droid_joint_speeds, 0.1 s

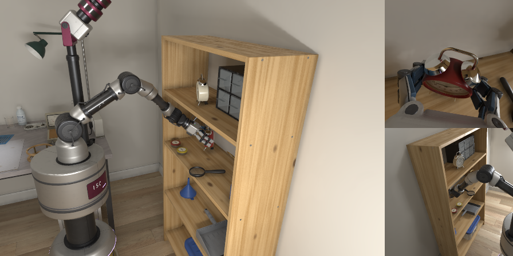R joints -48 52 85 72 -30 -50, 609 470 940, 82 22 -53, 25 -97 0, 100. Torso joints 15. Camera 955 -910 1616, -29 87 -40, 94 33 3

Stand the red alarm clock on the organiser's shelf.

[0.03, -0.55, 0.89, -0.75, -0.05, 0.66, 0.31, 0.000]
